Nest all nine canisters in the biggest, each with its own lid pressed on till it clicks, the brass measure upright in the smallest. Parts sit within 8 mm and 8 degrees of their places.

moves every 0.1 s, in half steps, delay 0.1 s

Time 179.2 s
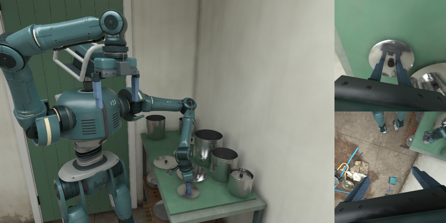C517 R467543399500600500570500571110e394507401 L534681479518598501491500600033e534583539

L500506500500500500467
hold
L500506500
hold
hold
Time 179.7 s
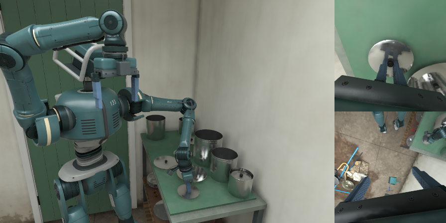C517 R467543399500600500570500571110e394507401 L534681479518598502492500600016e534583539

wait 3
L504484502
L512460503
L531430502
L550414503
L567412503
L578418505
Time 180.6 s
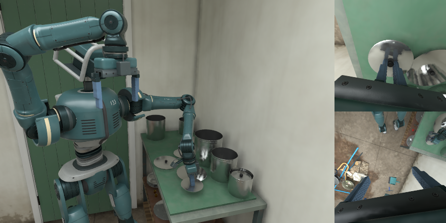C517 R467543399500600500570500571110e394507401 L541666480518598501491500600016e532577547

L585426505
L591430503
L595438505499500498500e501478494
L600442504
L602448505
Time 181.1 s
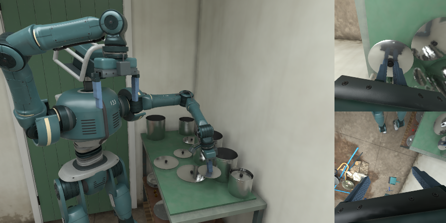C517 R467543399500600500570500571110e394507401 L565648481518598501491500600016e532572548

L604454503
L608464505
L607476504
L595496505
L580518504
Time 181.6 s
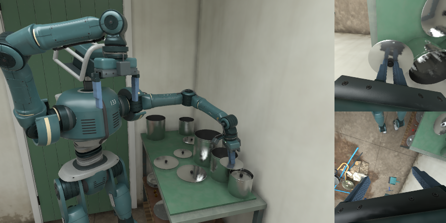C517 R467543399500600500570500571110e394507401 L594639481517598501491500600016e535571536

L554544503
L528562502
L508560501
L501546502
L500524500
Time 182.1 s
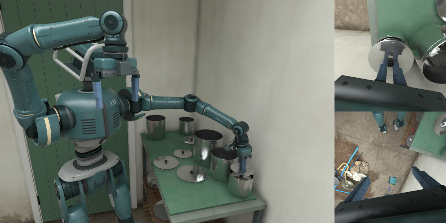C517 R467543399500600500570500571110e394507401 L601652482518598502491500600016e537576528

hold
hold
hold
L498502501
L498506501
L498510501
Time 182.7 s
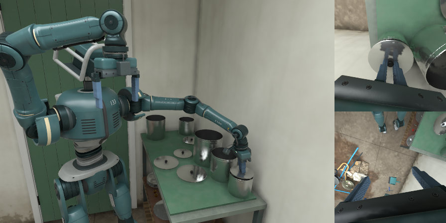C517 R467543399500600500570500571110e394507401 L601653482518598502491500600016e537577528

L500514500
L500518500
L500520500
L500524500
L500532500
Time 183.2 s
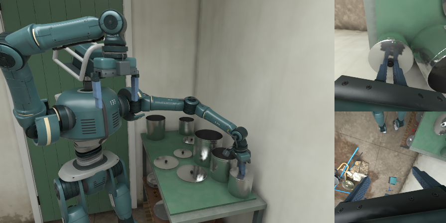C517 R466542399500600500570500571110e394507401 L601655482519598502491500600016e537578527

L500538500500500503500
L500540500
hold
hold
hold
L498526501
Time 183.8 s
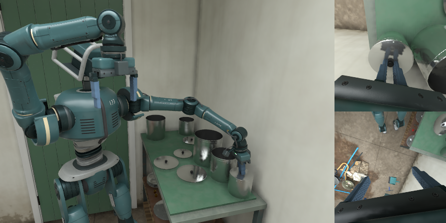C517 R466542399500600500570500571110e394507401 L601656482519598501491500600016e537579526

L498506501
L497476500
Re500500500 L497440500e499468513
L500402500e497454517
L497392500
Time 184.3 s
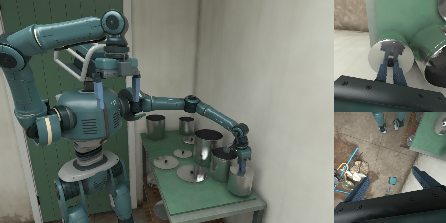C517 R467543399500600500570500571110e394507401 L601643482517598502491500600016e537574529

L500390500
L500394500
L499400498
L494410499
L485422503
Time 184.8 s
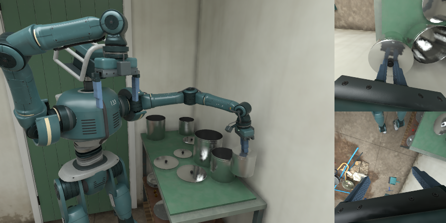C517 R467543399500600500570501571110e394507401 L601618482517598502491500600016e536565532

L469430508
L446436514
L430440516
L424450518
L430462516
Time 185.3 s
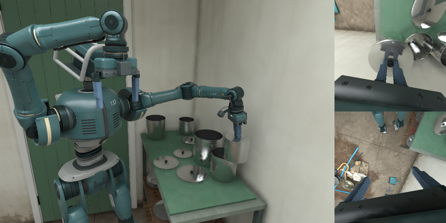C517 R467543399500600500570500571110e394507401 L586603486518598502491500600016e532561544

L448476513
L464484509
L482492503
hold
hold
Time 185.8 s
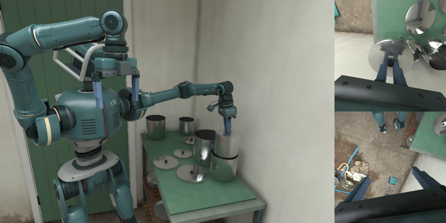C517 R467543399500600500570500571110e394507401 L580601488518598502491500600016e530562549

hold
L499498498500502500500 B497502505
B490507518
B480514536
B471520552
B465524562
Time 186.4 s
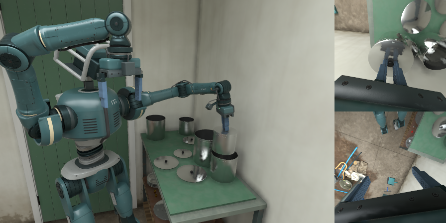C517 R472543409500600500565500576110e400507408 L578601504517598503485500599016e522562568

B464524563
L497496500 B468521557
B476516543
B487509525
B494505512
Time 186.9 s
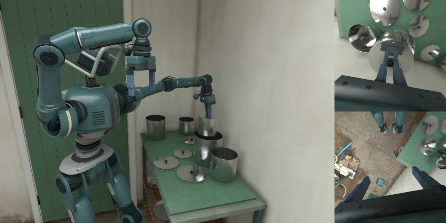C517 R481542442500600499549501587110e410507425 L566601557517598506466500594016e502562603

B494507515
B488515529
B481523545
B475529555
B473531557
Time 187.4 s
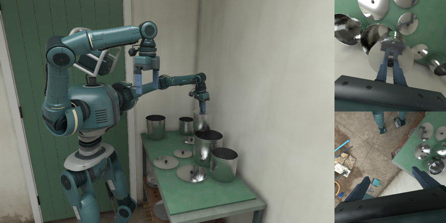C517 R487543463500600499538501592110e418507437 L557601587516598508455500589016e488562625

B475529555
B480523546
B486516533
B493508516
hold
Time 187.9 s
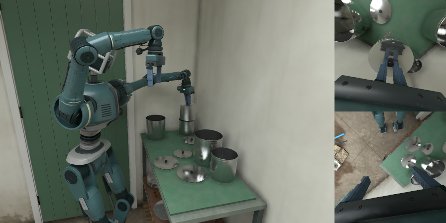C517 R489542490500600499525501597110e425507454 L542601622515598510443500582016e467562650

hold
hold
hold
hold
hold
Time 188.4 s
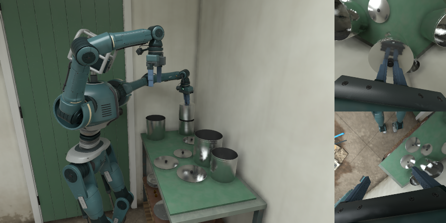C517 R489543489500600499525501597110e425507453 L542601621514598510443500582016e468562649

hold
hold
hold
L501498519500496500500
L504500539500492500500
